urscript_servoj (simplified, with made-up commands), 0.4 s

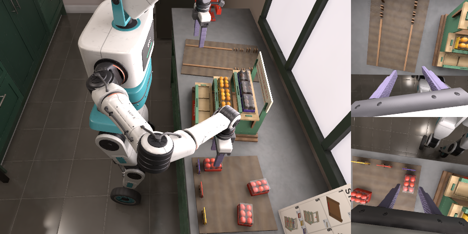R joints 102 50 -114 103 -85 74 40, 458 -258 917, 0 0 -100, -18 98 0, 63. L joints 91 82 -77 127 99 -102 66, 330 350 1029, 0 0 -100, 34 -94 0, 86. Torso joints 395. Base. Camera 331 -782 1816, -5 61 -79, 99 13 4
right: servoj([1.7837, 0.8803, -1.9920, 1.7991, -1.4911, 1.2908, 0.7003])
right: rq_move(129)
left: servoj([1.5903, 1.4337, -1.3381, 2.2190, 1.7235, -1.7718, 1.1482])
left: rq_move(83)
set_torso([0.395])
set_base([0.000, 0.000, 0.0000])

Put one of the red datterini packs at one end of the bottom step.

right: servoj([1.7808, 0.8796, -2.0008, 1.7972, -1.4961, 1.2816, 0.7081])
left: servoj([1.5887, 1.4335, -1.3394, 2.2197, 1.7213, -1.7701, 1.1483])
